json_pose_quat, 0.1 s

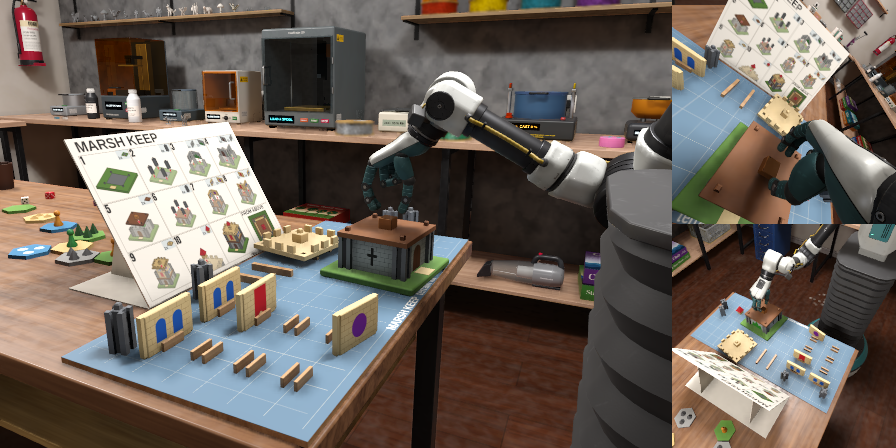R 502 -356 138, -1 -1 -100, 100 -9 -1, 40, tips 15 19 125, 24 74 125, 6 74 125, -10 40 62, -22 40 56. Base. Camera 184 507 357, 43 -86 -27, -90 -44 0
{"arm": {"position": [0.502, -0.356, 0.138], "rotation": [0.001, -0.738, -0.675, 0.008], "gripper": 0.040, "thumb": [0.015, 0.019, 0.125], "index": [0.024, 0.074, 0.125], "middle": [0.006, 0.074, 0.125], "ring": [-0.010, 0.040, 0.062], "little": [-0.022, 0.040, 0.056]}, "base": [0.000, 0.000, 0.000]}

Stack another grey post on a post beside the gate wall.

{"arm": {"position": [0.513, -0.388, 0.147], "rotation": [0.001, -0.766, -0.643, 0.005], "gripper": 0.039, "thumb": [0.015, 0.020, 0.125], "ring": [-0.010, 0.041, 0.064], "little": [-0.022, 0.041, 0.058]}}
